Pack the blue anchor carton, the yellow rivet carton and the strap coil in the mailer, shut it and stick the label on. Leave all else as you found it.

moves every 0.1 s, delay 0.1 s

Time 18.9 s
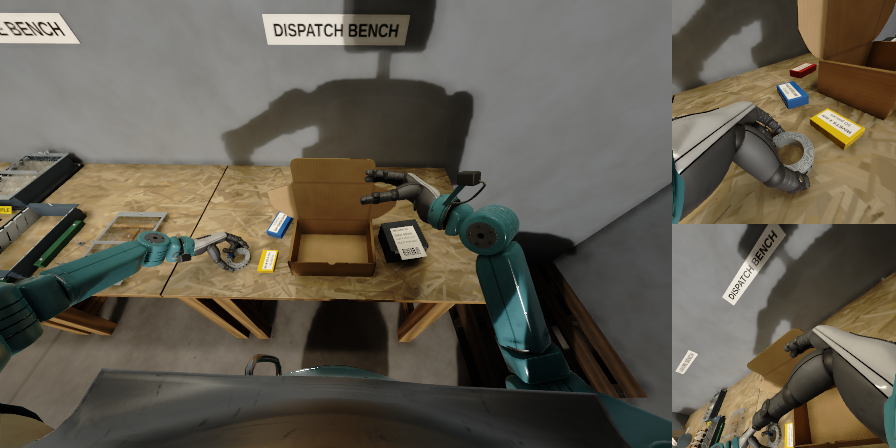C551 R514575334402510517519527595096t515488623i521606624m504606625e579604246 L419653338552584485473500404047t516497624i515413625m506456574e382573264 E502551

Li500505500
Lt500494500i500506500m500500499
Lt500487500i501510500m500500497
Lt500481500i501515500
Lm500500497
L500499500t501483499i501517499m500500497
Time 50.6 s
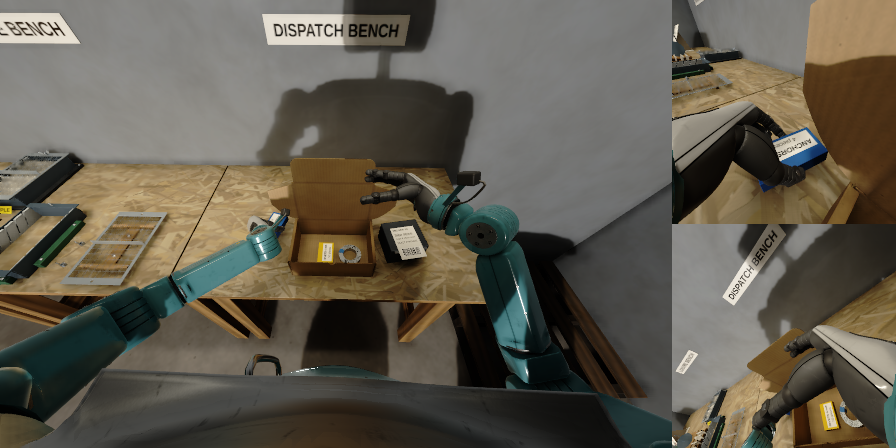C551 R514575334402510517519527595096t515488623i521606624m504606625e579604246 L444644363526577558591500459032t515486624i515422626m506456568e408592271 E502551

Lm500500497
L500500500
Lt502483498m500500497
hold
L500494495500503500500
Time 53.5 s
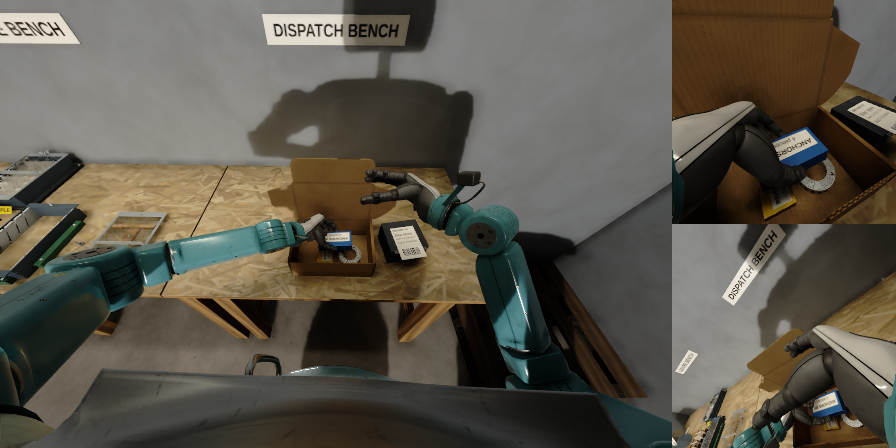C551 R514575334402510517519527594096t515488623i521606624m504606625e579604246 L497639344564577493488500401032t516486624i515421626m506455563e408578285 E502551

L501521500t499500500i500501500
L500514499t500501500i500499500
Lt500501500i500499500
Lt501501500i500498500
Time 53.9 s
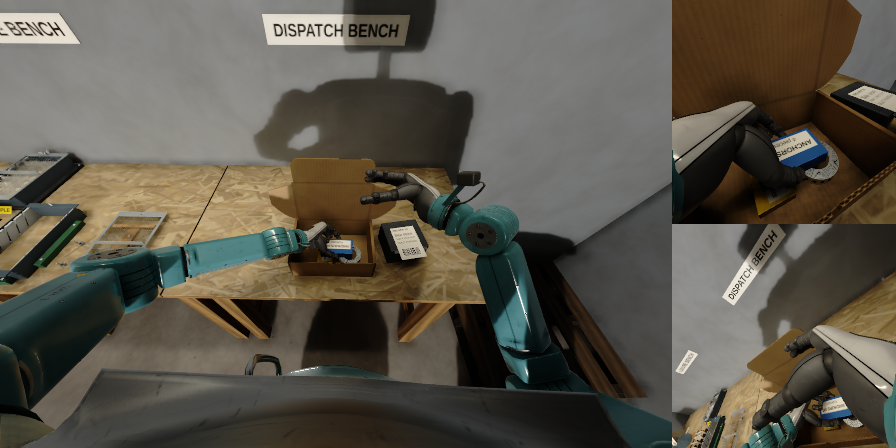C551 R514575334402510517519527594096t515488623i521606624m504606625e579604246 L498647344564576492487500401035t515488624i515420626m506455563e411581284 E502551

L499501500t501502500i500497500
Lt500504500i500495500m500501504
Lt500503500i500497500m500502507
L500500500m500502507
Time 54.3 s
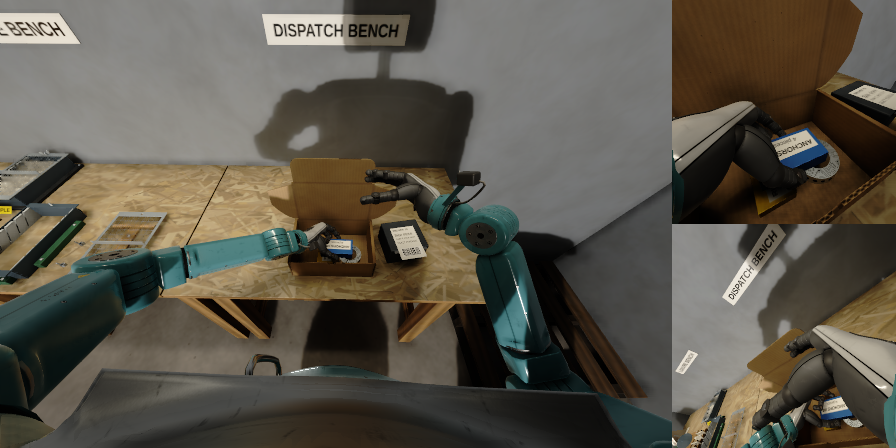C551 R514575334402510517519527595096t515488623i521606624m504606625e579604246 L497647344564577492487500401040t515491624i515415626m506457568e411581284 E502551

Ri499500500m500493500 Lm500500506
Ri497500500m500467494 Lm500499505
Ri495500500m501445473
Ri495500500m502450457
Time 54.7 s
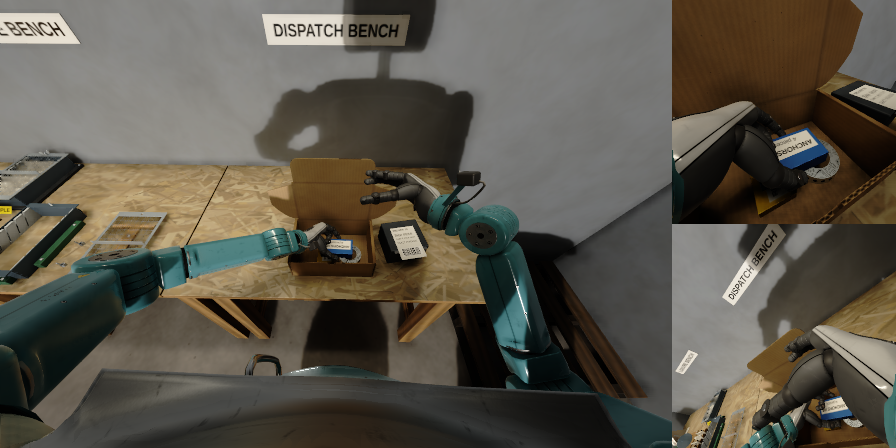C551 R514575334402510517519527595079t515488623i517605624m505559609e579604246 L497647344564577492487500401041t515492624i515415626m506457574e411581284 E502551

Rm502473461
hold
Rm500498492
Rm500499494
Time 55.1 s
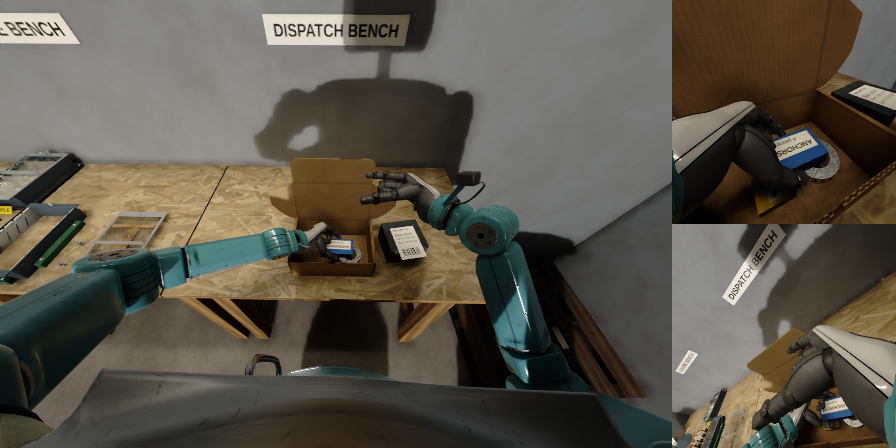C551 R514575334402510517519527595072t515488623i515605624m506544578e579604246 L497647344564577492487500401041t515492624i515415626m506457574e411581285 E502551

Rm500500496
hold
hold
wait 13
R500497504501499496500t500505502i500489502 L500487500
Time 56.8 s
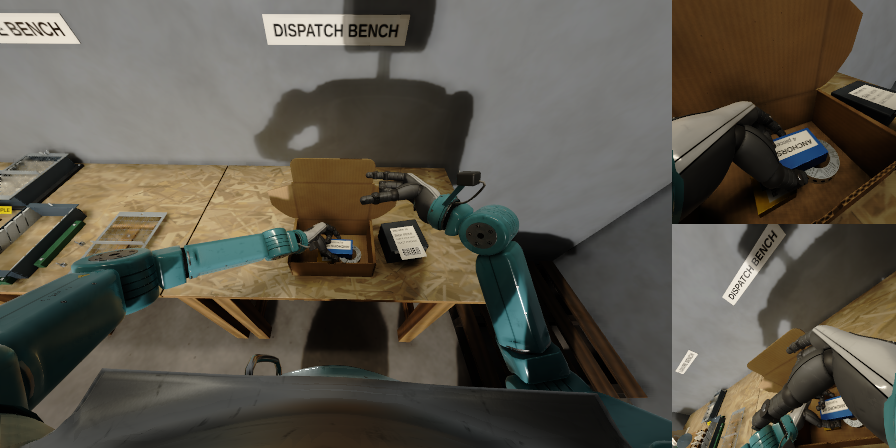C551 R514575334402510517519527595072t515488623i515605624m506544574e579604246 L497647344564577492487500401041t515492624i515415626m506457574e411581284 E502551

R500494508502497491500t500511502i500483502 L500474500e488486506
R500492512502496487500t500511501i500485501 L499468500
R500491515502495484500t500512500i500489500 L496470499t500497500i500502500
R501490516503495483500t500510500i500489500 L488471498t500491500i500507500
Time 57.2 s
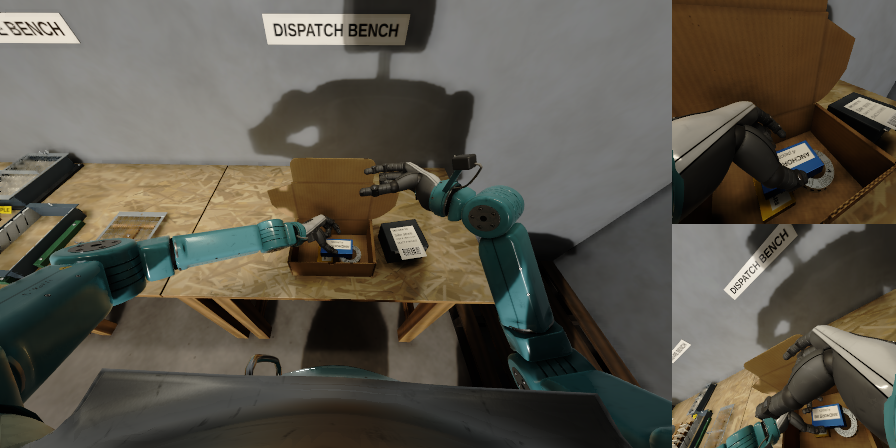C551 R514572340405530511517519597047t515502625i515586626m506544574e583599257 L496633344564577492487500401039t515490624i515416626m506457574e405575286 E502551

R500489515503495483500t500510500i500489500 L478471497500499499500t500488500i500511500
R499490516503495483500t500511500i500489500 L468470495500498499500t500489500i500511500
R499491518503494483500t500510500i500488500 L461469493500497498500t500490500i500513500
R499494519503494484500t500510500i500489500 L458469493499497498500t500491500i500506500
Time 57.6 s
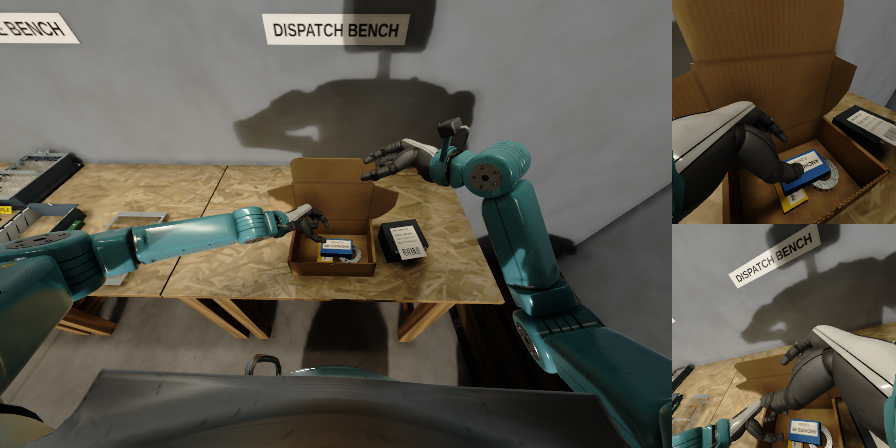C551 R515569346413549506514512598030t515513625i515573626m506544574e585589272 L484622342565576494490501400021t515478624i515429626m506457574e392567282 E502551

R498497519503495485500t500509500i500494500 L457469495499497498500t500496500i500506499e465469482
R498499518502497488500t500510500i500496500 L458469499500497497500i500506499e469467482
R498501516502498491500t500500499i500497499 L459469502500497495500i500502500
R497503516502497492500t500504499i500493498m500500499 L463471506500496494500t500498500i500502500
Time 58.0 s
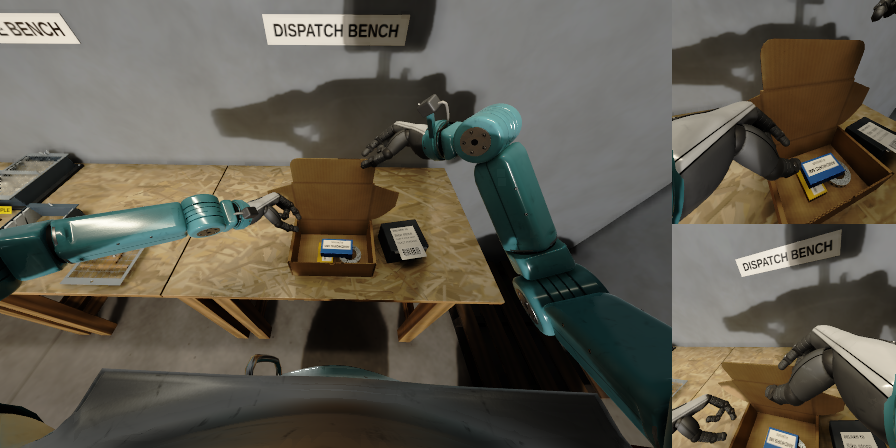C551 R514569354424565503509506599017t515522624i515565625m506544574e584581280 L464607342570572498496501400013t515474624i515435625m506457574e378554274 E502551

R497504518502496491500t500502500i500499500m500499500 L470475510500496493500t500491498i501507498m500500498
R497504519502496488500t500504500m500499500 L479483511499498494500t500499500i500501500m500500501
R497504518502496486500t500504500m500500501 L486489510499499496500t499500500i500497500m500500501
R498502514502496487500t500504499i500497499m500501500 L487490511500498496500
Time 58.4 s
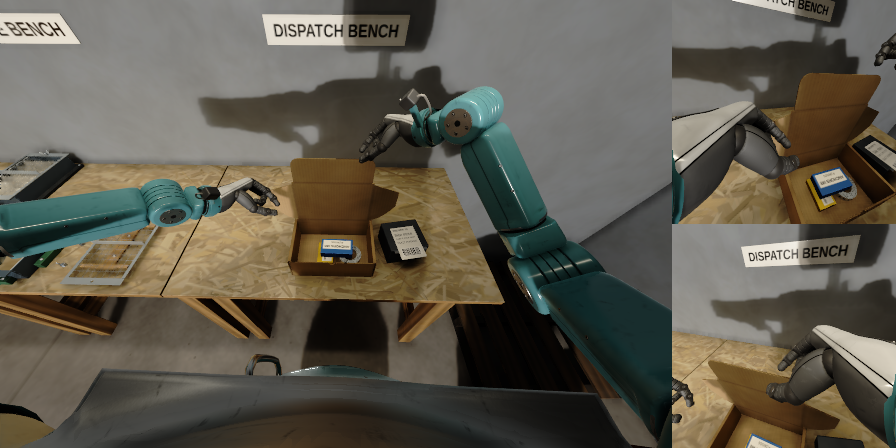C551 R513571361435576501504502600013t515526624i516565626m506543574e581575287 L456600346574567500499500400009t515471624i516437625m506457574e374546270 E502551

R499501509502497490500t500510498i501491497m500500497 L485490513500497495500
R499500504t500501500i500501500m500501500 L484492516500497494500
R500500502501500498500m500500501 L484495518500498495500
L485500519499498496500
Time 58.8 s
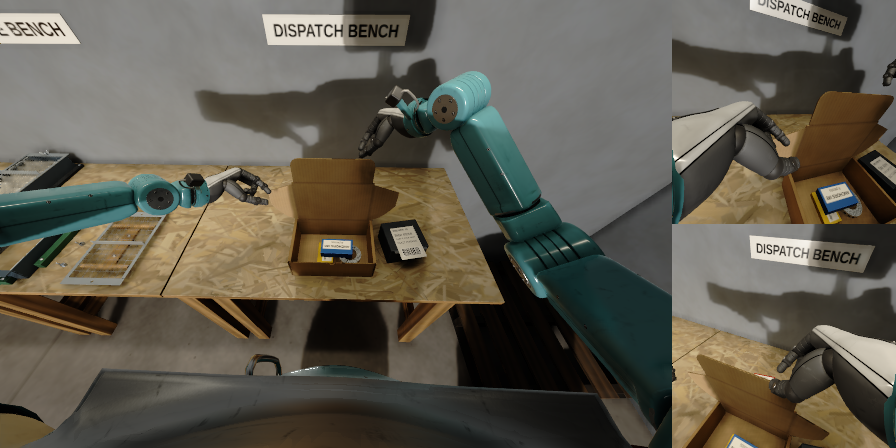C551 R513572364443582501502500600009t515530624i516563625m506544574e579571290 L450597352579561503503501400011t515471624i516435625m506456574e374545270 E502551

R500500500 L486507520500499496500
L487513522500499497500
L488517521
L492514517
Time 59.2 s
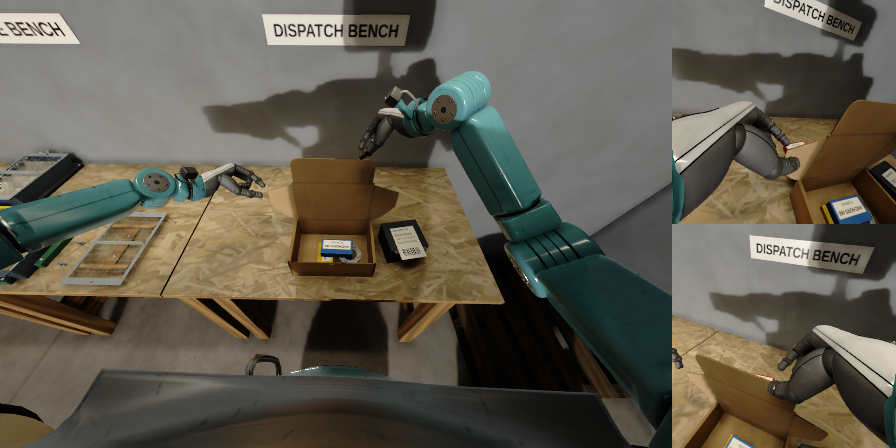C551 R513572364443582501502500600011t515528624i516565625m506544574e579571290 L444601361582558504505500400011t515471624i516434625m506456574e377555272 E502551

L496508508
hold
hold
L500500500
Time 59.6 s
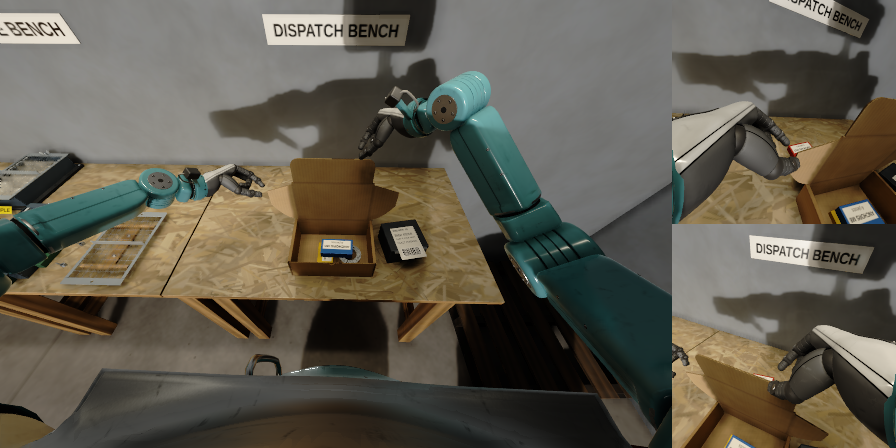C551 R513572364443582501502500600011t515528624i516565625m506544574e579571290 L443603363582558504505500400011t515471624i516434625m506456574e379557273 E502551

R498503500t500504500i500496500
R493510501
R489515501t500504500
R488517500t500503499i500497499m500500499 L500500500500500499500
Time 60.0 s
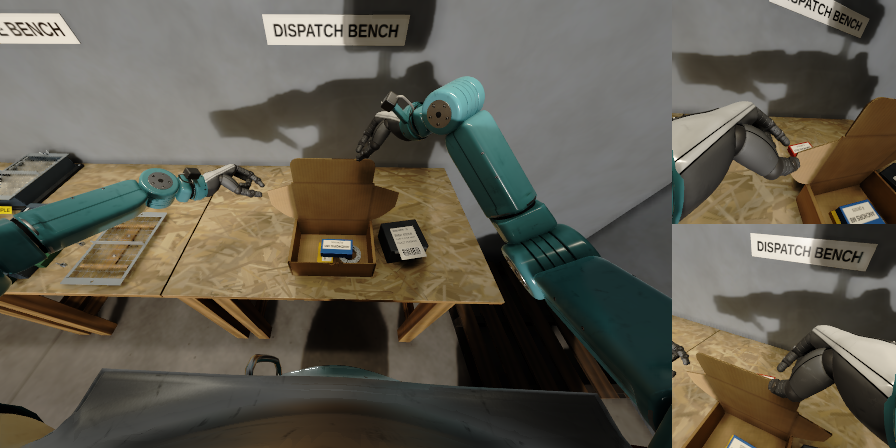C551 R510576364443582501502500600005t516532624i516561625m506544574e578573289 L443603363582558504505500400011t515471624i516434625m506456574e379557273 E502551

R489516500t500499500i500499500m500500499
R490515500t499503500i500496500m499500500 L500500500
R492511500t499502501i500497501m500500501
R496506500i501496500
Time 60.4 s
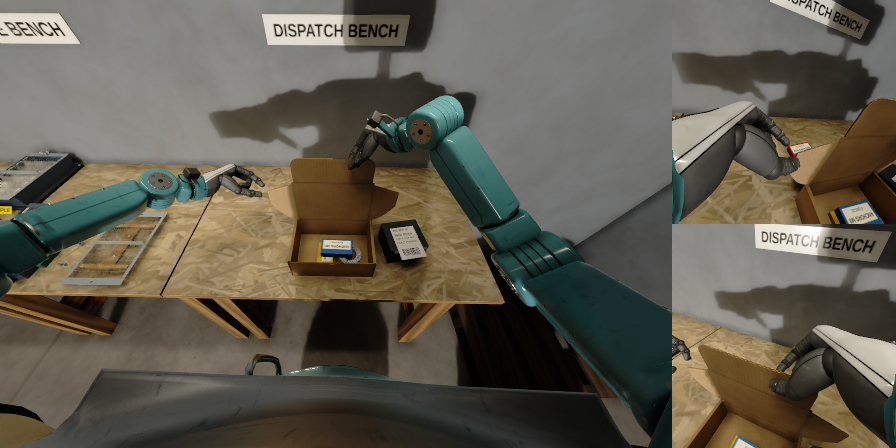C551 R506582364443582501502500600001t515534624i516557626m506544574e575576288 L443603363582557504505500400011t515471624i516434625m506456574e379558273 E502551

Rt500504500i500495500
Rt500499500i500495500
R500501499502500500500t500499500i500495500
R500501496506500500500t501506498i501496498m500500499
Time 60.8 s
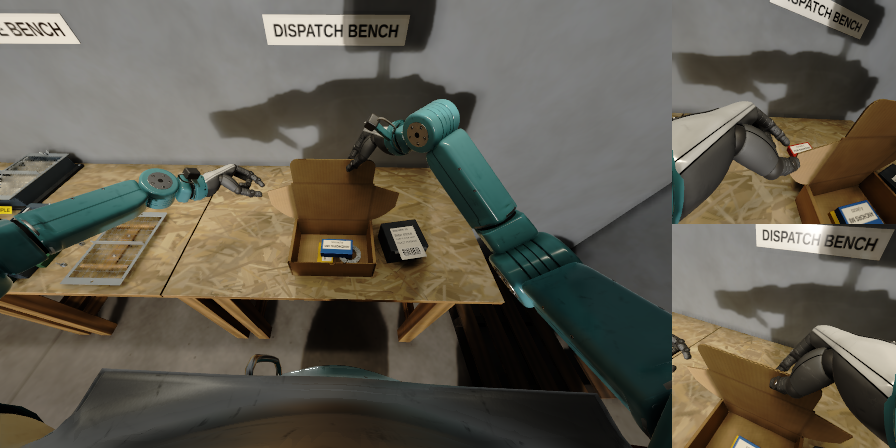C551 R506582364443582502502499600000t515534625i516553626m506544574e575576288 L443603363582557504505500400011t515471624i516434625m506456574e379558273 E502551

R500502493511500500500t502513496i502491495m500500497
R500502491515500500500t502518494i502489493
R500502490517500500500i502490494m500500497
R500503489518500500500i502492496m500500497
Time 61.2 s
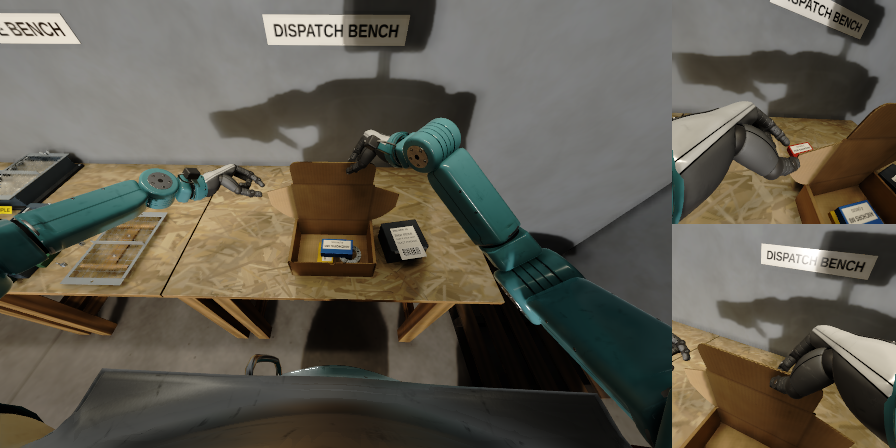C551 R506582361443580518501479598000t515535624i517548623m506545573e579583282 L443603363582557504505500400011t515471624i516434625m506456574e379558273 E502551

R500504489519501500500
R501506489519501500500m500500497
R501507490519501500500m500500497
R500509491519501500500m500500497
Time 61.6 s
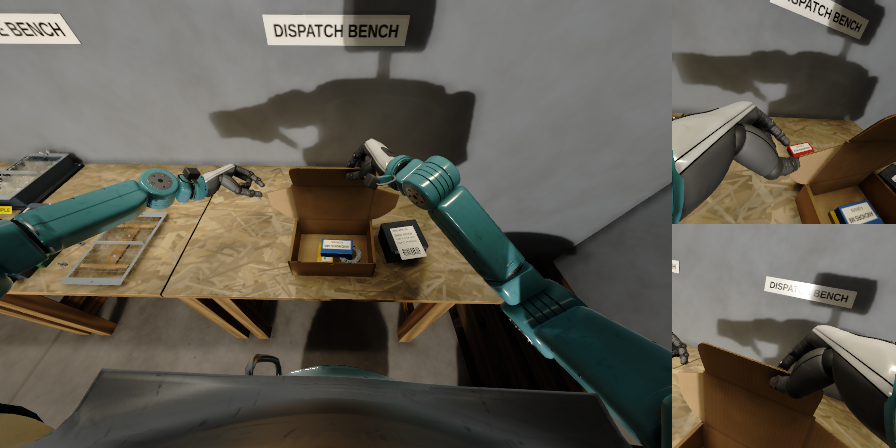C551 R506583357443573539501454589000t516535624i518548623m506548571e582591272 L443603364582557504505500400011t515471624i516434625m506456574e379558273 E502551

R500510491519501500500m500500497
R501512492519501500500m500500497
R501512493519501500500
R501513493519501500500
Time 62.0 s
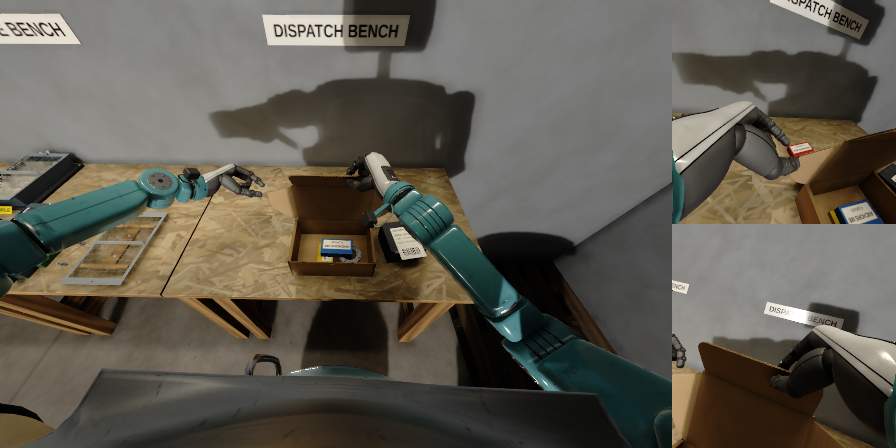C551 R506585353444560557501431573000t516537624i518550624m506550569e581599259 L443603364582557504505500400011t515471624i516434625m506456574e379558273 E502551

R500513494519501500500t501515495
R500514495518500500500
R500514495517500500500t500509497i500494497m500499499
R501514495515501500500t500501500i500499500m500500501
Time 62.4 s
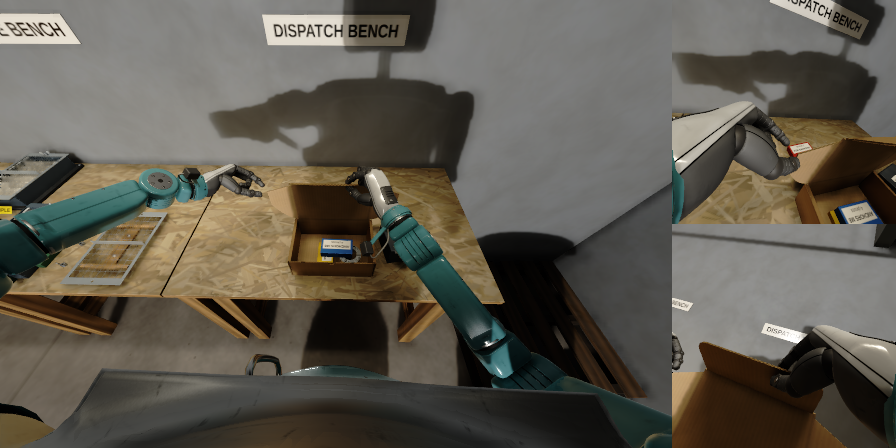C551 R506588350443543570500415552000t516537624i518550624m506550569e573606247 L443603364582557504505500400011t515471624i516434625m506456574e379558273 E502551

R501516495512501500500t500499500i500501500
R501517495t500498500
R501519496502500500500t500497500i500500499
R501519497t500496500i500500499
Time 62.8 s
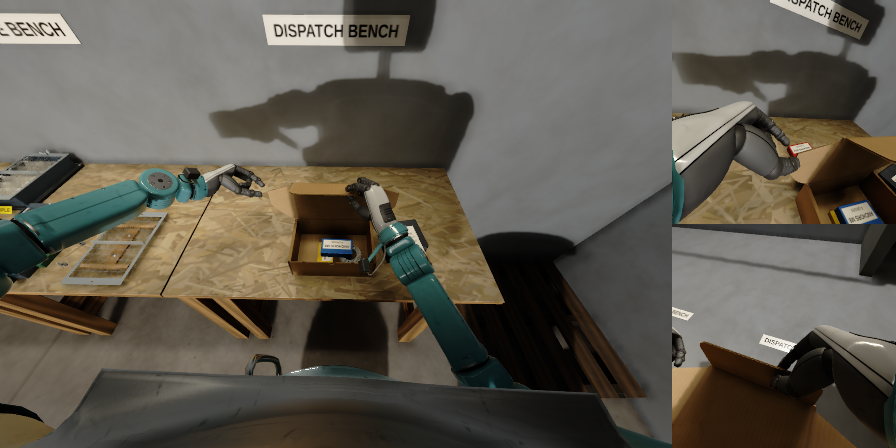C551 R506594348444535575500409542002t516536624i518555625m506550570e565609239 L443603364582557504505500400011t515471624i516434625m506456574e379558273 E502551

R500520498t500492500i499508499m500499500
R500519499i498511500m500497502
R501520500i498511500m500497502
R501519502i498508500m500497501
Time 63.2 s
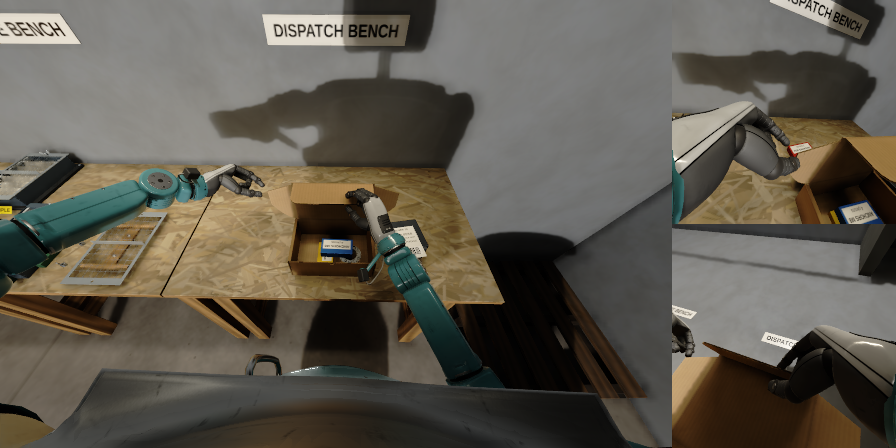C551 R506602346444535575500409542014t516528624i516568625m506547571e562609236 L443603363582557504505500400011t515471624i516434625m506456574e379558273 E502551

R500518503t500499500i499503500m500497501
R500517504i499499501m500495503
R500515503i499497501m500495504
R500510503i500493500m500499502
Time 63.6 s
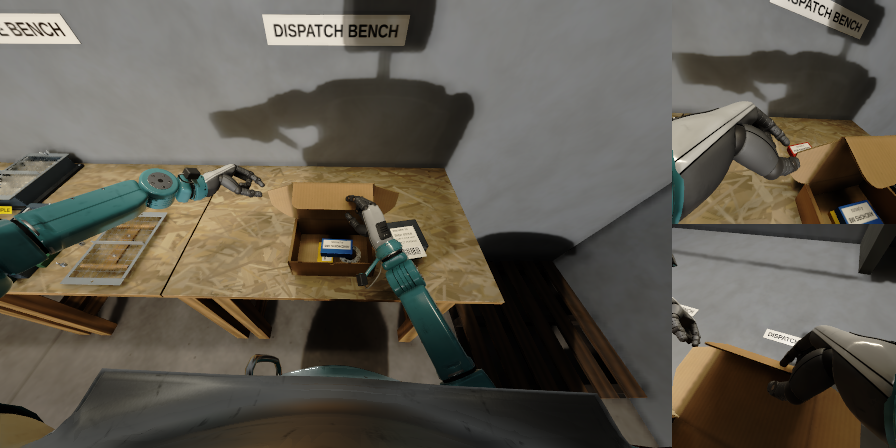C551 R506607347443534575500409542016t516528624i515574626m506542574e559609236 L443603364582557504505500400011t515471624i516434625m506456574e379558273 E502551

Ri500491499m500501500
Ri501490498
Ri501489498
Ri501489498
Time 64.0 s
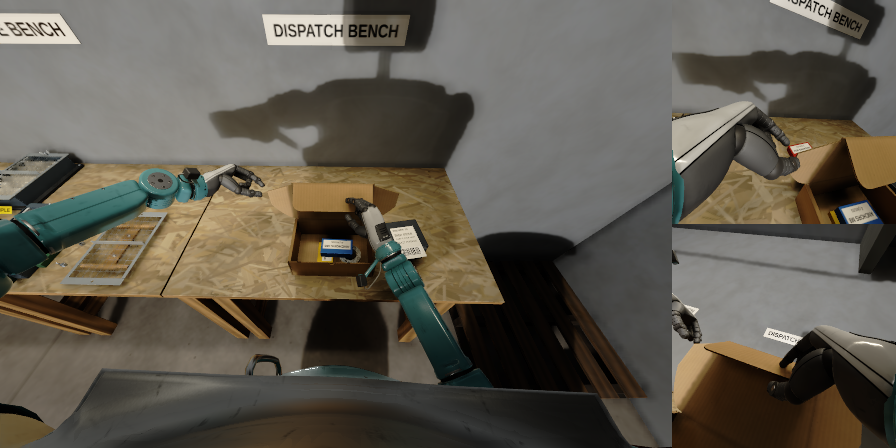C551 R506608347443534575500409542014t516527624i515570626m506543574e558609236 L443603364582557504505500400011t515471624i516434625m506456574e379558273 E502551

Ri501490498
Ri501491498
hold
hold
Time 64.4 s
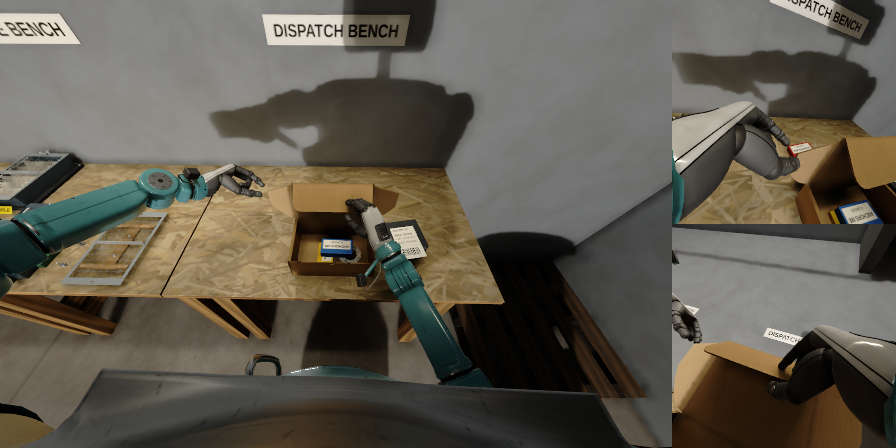C551 R506608347443534575500409542012t516527624i515565625m506543574e558609236 L443603363582557504505500400011t515471624i516434625m506456574e379558273 E502551

R501502501
R501499497i500495499
R500490487
R500482478i500497499
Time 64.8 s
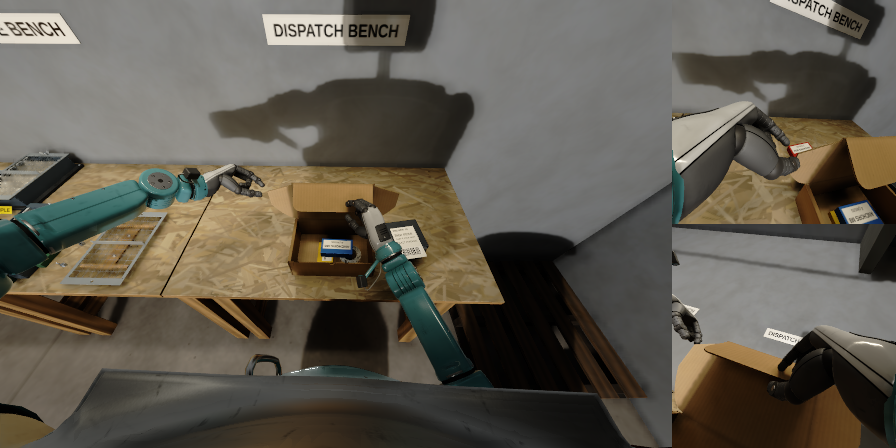C551 R506605343444535575500409542011t516527624i515563625m506543574e560609233 L443603363582557504505500400011t515471624i516434625m506456574e379558273 E502551

R501479474i500498500
R503481477498500501500t500499500i500501500
R509487484494500503500t500504500i500497500m500500499
R515493490490500504500t500506499i501496499m500500497
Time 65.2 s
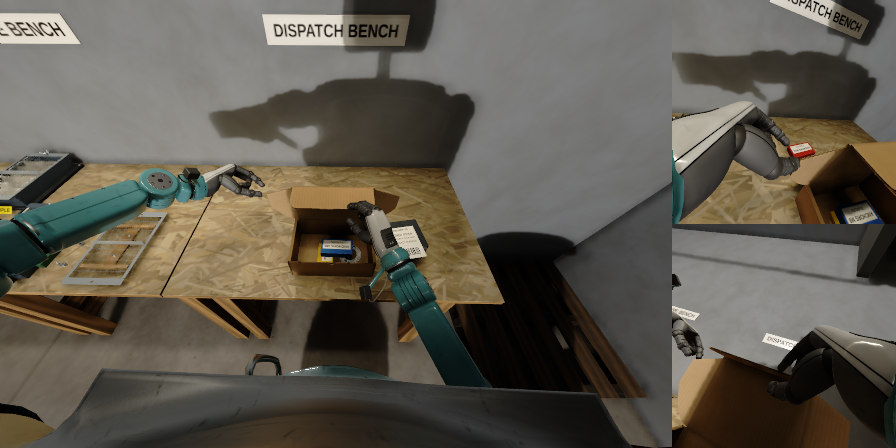C551 R508598335443538573502412548009t516529624i516562625m506543574e566609226 L443603363582557504505500400011t515471624i516434625m506456574e379558273 E502551

R522497493486500505500t500505499
R526498497484499506500t499498501i499505501m500500501
R528497504483499507500e549486516
R529495511482499507500i499505501e550481524
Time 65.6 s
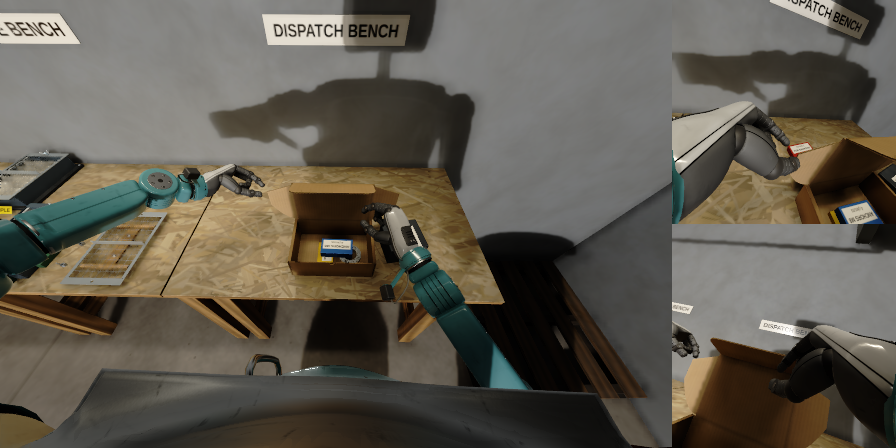C551 R519597335438549561509427568010t515529624i515564625m506543574e584605229 L443603363582557504505500400011t515471624i516434625m506456574e379558273 E502551

R530494517482499507500t500499500e548476530
R528493519484499506500
R523494518487499505500
R518495517489499504500
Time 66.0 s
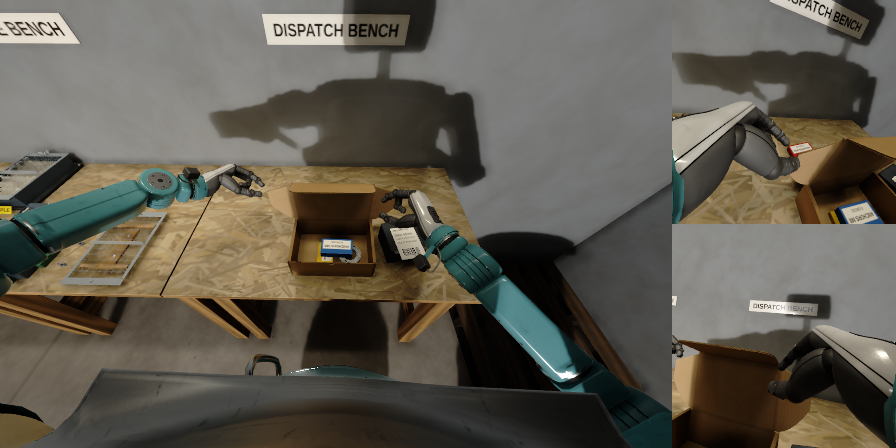C551 R529595341434556550513443581011t515528624i515565625m506543574e601595240 L443603363582557504505500400011t515471624i516434625m506456574e379557273 E502551

R516495517490499504500
R518496519489498504500
R521497523486497505500
R523500526483497506500
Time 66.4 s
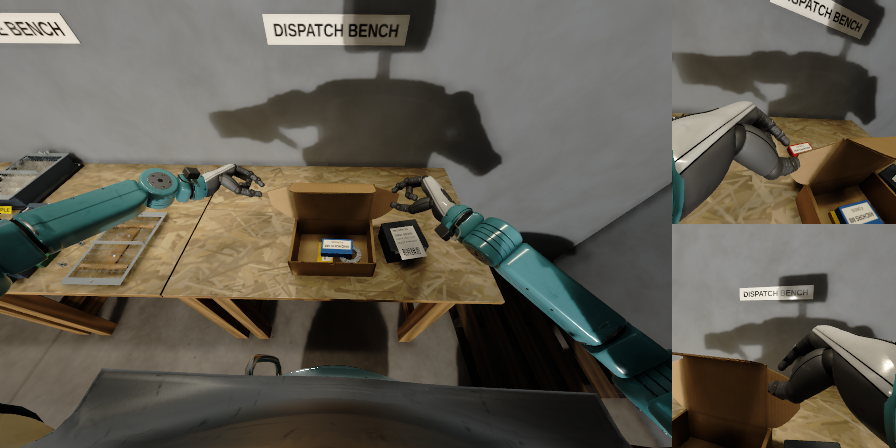C551 R537594349429559537514459590011t515528624i515565625m506543574e612582251 L443603363582557504505500400011t515471624i516434625m506456574e379557273 E502551

R522505525482497506500
R518509522483497506500
R513512517486497505500
R510514513487497504500
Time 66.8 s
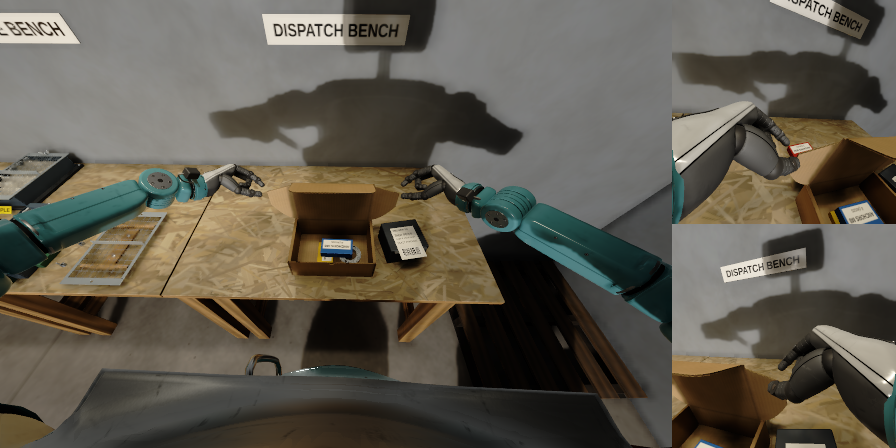C551 R545598358422560518511485598011t515528624i515565625m506543574e617564264 L443603363582557504505500400011t515471624i516434625m506456574e379557273 E502551

R508514511488497504500
R506513510490498504500e491504510
R503511506492498503500
R501506502495498502500
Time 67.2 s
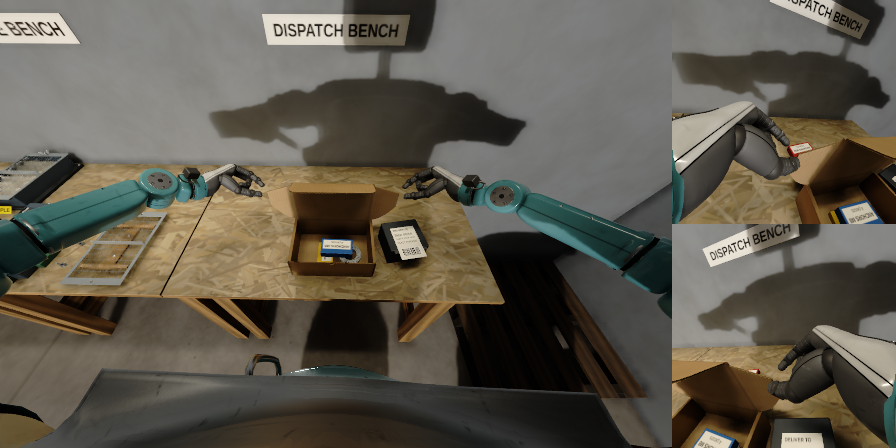C551 R547603361419558508509499600011t515528624i515565625m506543574e614563269 L443603363582557504505500400011t515471624i516434625m506456574e379558273 E502551

hold
R500500500
hold
hold
R493505500t500505500i500496500 L507505500t500496500i499502500
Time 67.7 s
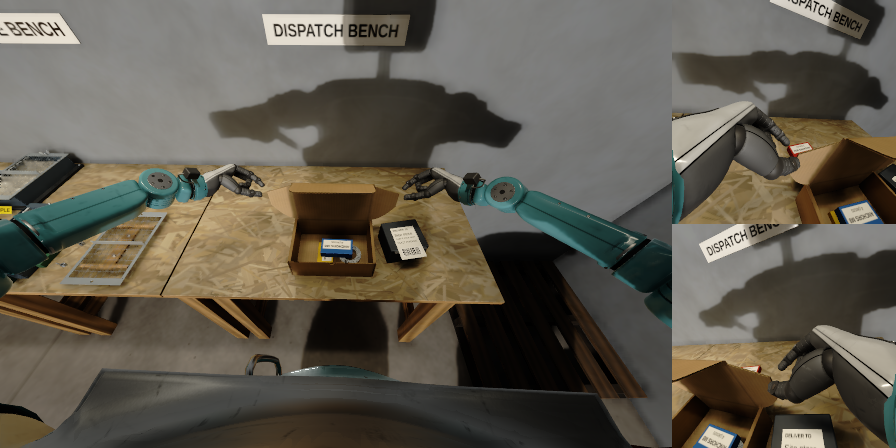C551 R547603361418557507508500600011t515528624i515565625m506543574e614564269 L443603363582557504505500400011t515471624i516434625m506456574e379558273 E502551

R486510500501501500500 L514511499501500500500
R483512501t500503499i500498499 L517513500i500503500
R484510502t501510497i502490497m500500498 L515511500t500498500i500503500
R490506501t500502499i500497499m500501500 L509506500i500503500
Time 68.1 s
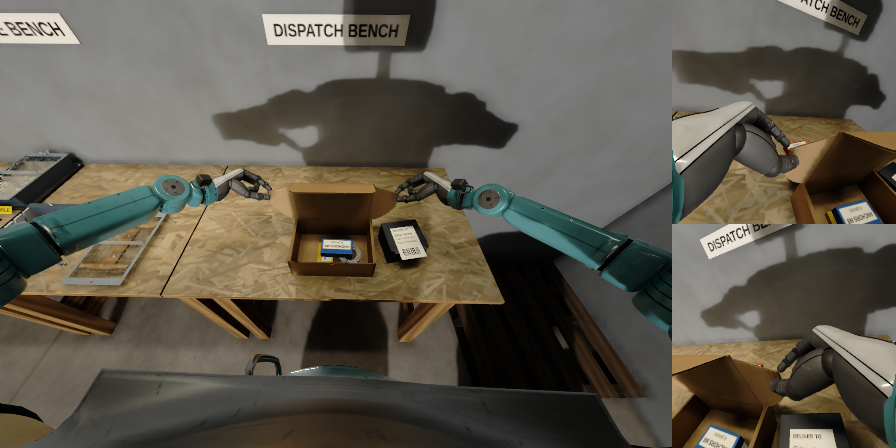C551 R541608362418557508509499600002t515534623i516560624m506543574e611565272 L449608363582557504505501400006t515467624i515437625m506457574e382560275 E502551

Rt501510497i501490497m500500498 L503502500t500498500e502509498
Rt502516494i503485494m500500497 Lt501489497i501509497m500500497e503515495
R501500500t502519492i503482492 Lt500499500i500501500m499500500e503515494
Rt501514494i502486494m500500497 Lt501492498i501508498m500500498e504515494
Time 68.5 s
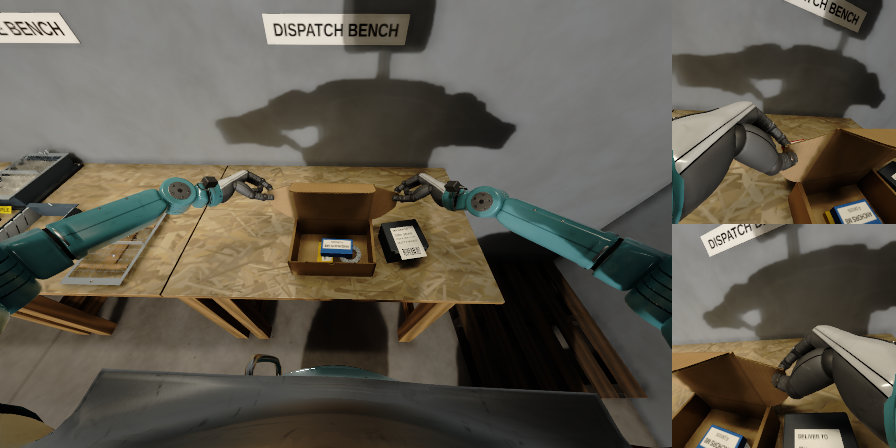C551 R540608362418557508509499600000t516541622i518553623m506544571e611565272 L450608363582557504505501400000t515462623i516443624m506457573e383565273 E502551

Rt501512495i501488495m500500497 Lt501487495i502514495m500500497e505517494
Rt501509497i502491497m500500497 Lt500505501i500497501m500500501e506517493
Rt501506498i501493497m500500497 L501500500t500506502i499494502e508518494
R497503500t502514494i503486493m500500497 L504503500t501495499i501504499m500500501e508515496
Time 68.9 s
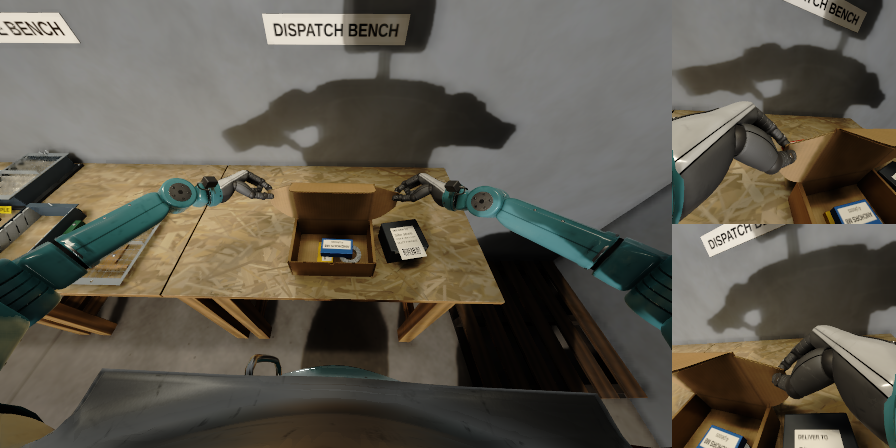C551 R540608362418557508509499600000t516540622i517554623m506544567e611565272 L450608363582557504505501400000t515463623i516443624m506457573e385572270 E502551

R491506501t502517493i503483492m500500497 L509507501t502483494i503516494m500500497
R490507500t502518492i503483492m500500497 L508506501t499502501i499497501m500500499
R491506499499499500500t502518493m500501498 L505504500500500500500t500499500i499500500m500500501
Rt502517493 Lt501490497i501510496m500500499
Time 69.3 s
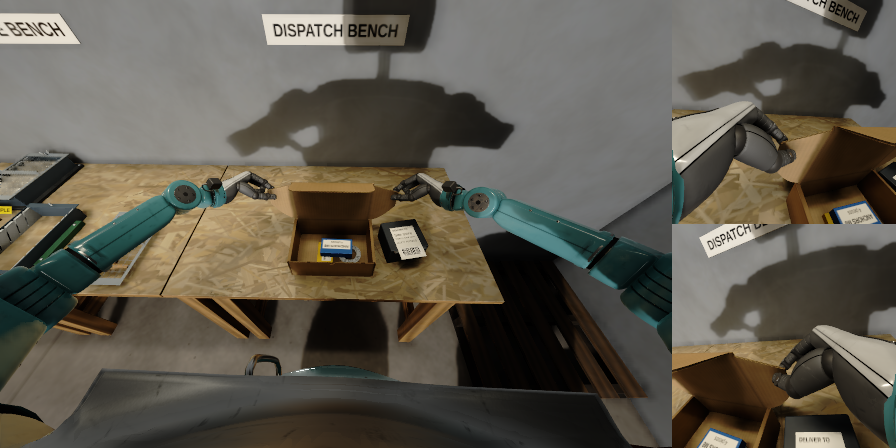C551 R538608363418557509510498600000t516541622i517553623m506544564e610566273 L452610364582557505505501400000t515461623i516444624m506457572e387575271 E502551

Rm500501499 Lt503478490i504521490m500500497
hold
Lt503480491i504519491m500500497
R496507497499502499500 L499500500500497500500m500500497
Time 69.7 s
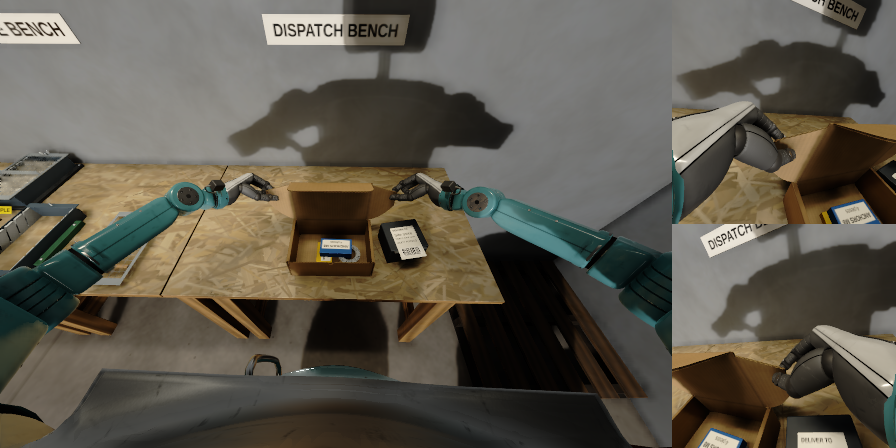C551 R538608363418557509510498600000t516541622i517553623m506545563e609566273 L453610364582557505505501400000t515458623i517446624m506456569e387575271 E502551

R495507494499505499500e502501496 L499500498500493500500m500500497
R493508491499508500500 L499501495500491500500m500500497
R493508490499511500500 L500501492501489500500
R495508490500513500500 L502501491501487500500m500500497
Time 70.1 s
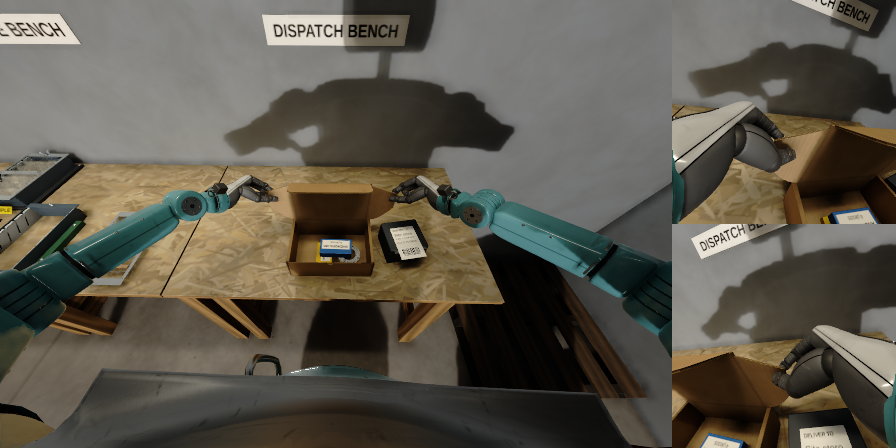C551 R538609360420557520523498597000t516541622i517553623m506545563e610571269 L452610361580558517520502402000t515458623i517446624m506456566e384573268 E502551

R494508489500516500500 L504501490501485499500
R493508488500518500500 L505502489500483499500
R493508486500519501500 L505502487500481499500m500499498e523540471
R492508485500519501500 L506502487501481499500
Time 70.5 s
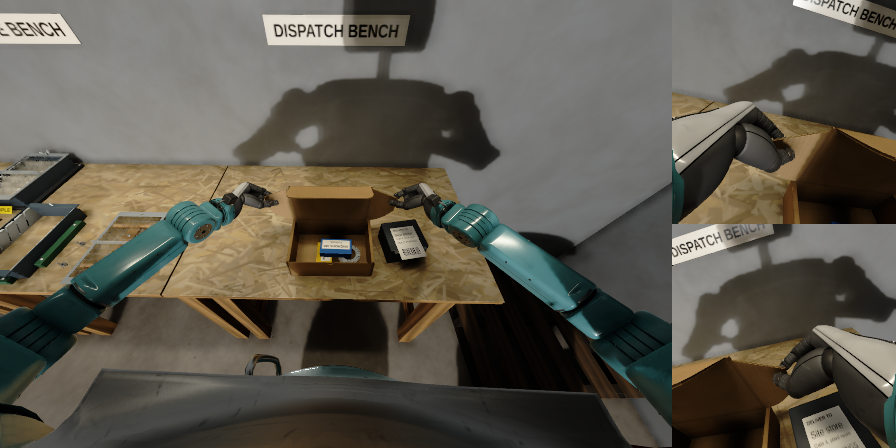C551 R537609357427556538544497590000t515542621i517553623m506545563e603587257 L453610358575557535541502409000t514457622i516446624m506456563e390587256 E502551

R490508487500519501500 L507502488501481499500
R489508488499519501500e463529483 L509502488500481499500
R488507489499519501500e461526486 L511502489500481499500
R486507490499519501500e458523487 L512503490500481499500t505483493i504521490
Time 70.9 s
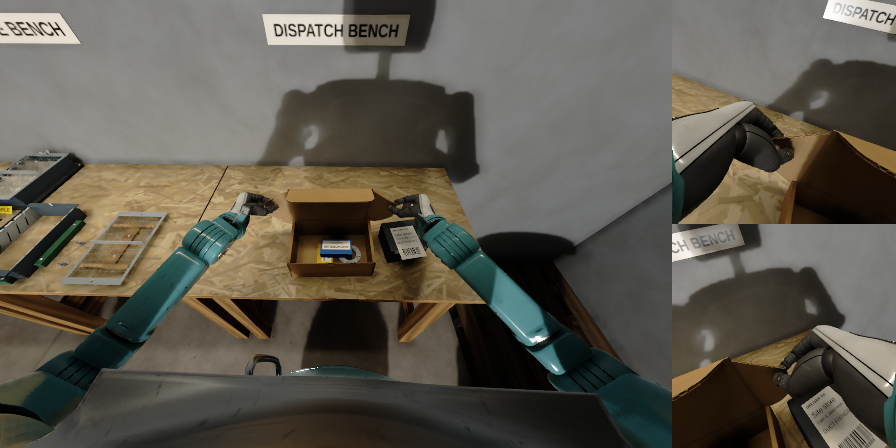C551 R535610352439555557567497574000t515542621i517554623m506545563e590599249 L455611353562556555564503424000t514456622i516445624m506455562e405600247 E502551

R484507490499518501500 L515503490499483499500
R482507490499516501500 L518503489499485499500
R480508491499514501500e463511497 L521503490500486499500e540512492
R479508493499514500500e469506504 L522503492499486499500e533508499
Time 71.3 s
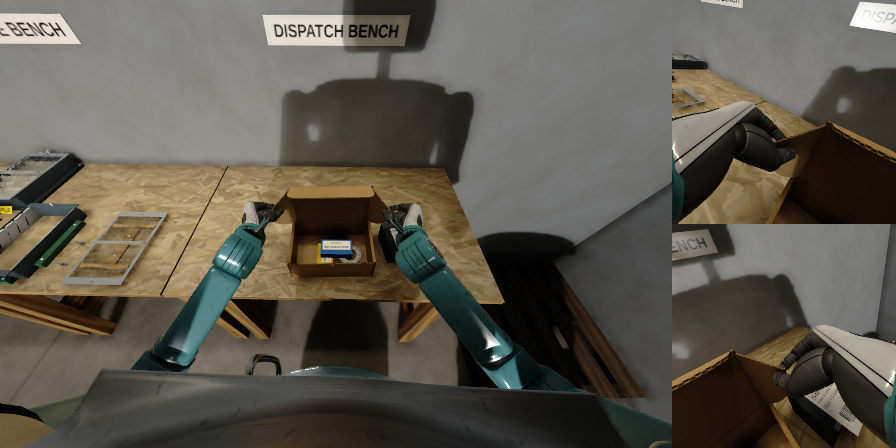C551 R530610348454554570583498556000t516542622i517553623m506545563e574606245 L460611349548555568581502441000t516457623i517445624m506455562e423608241 E502551

R480508495498513500500e474503508 L521503495499488499500e527504504
R482507497499510500500e477501508 L518502497500490499500e523503504
R484508497500506500500e485501505 L516503496501494500500e514501502
R487511495501503500500e494500502 L515506494501498500500e505501499
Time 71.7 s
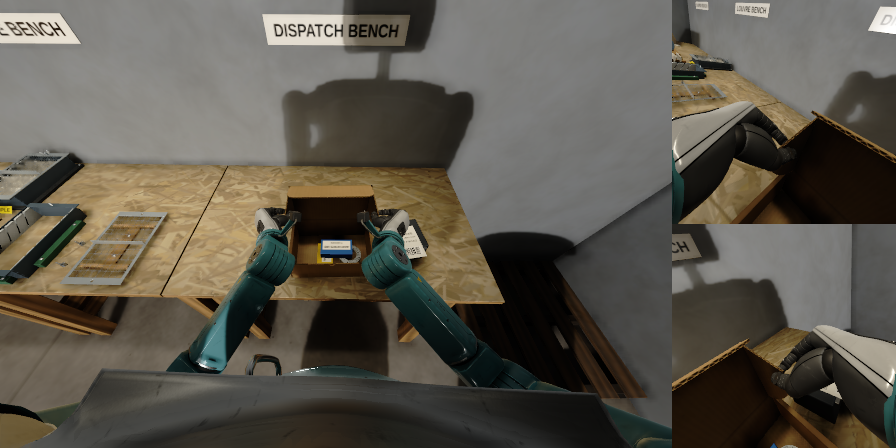C551 R524610346465554577590497543000t518540622i517553623m506545563e566607248 L465611347537554576589502455000t517458623i517445624m506455562e432609242 E502551

R492513494502501500500t499519492e503500500 L511509491502500500500e494500496
R497515492503500500500e508500495 L507512489503501499500e485499495
R498517490503499501500e508501490 L505514489503502499500e484499493
R498518489503499500500e506502488 L504515489503502499500
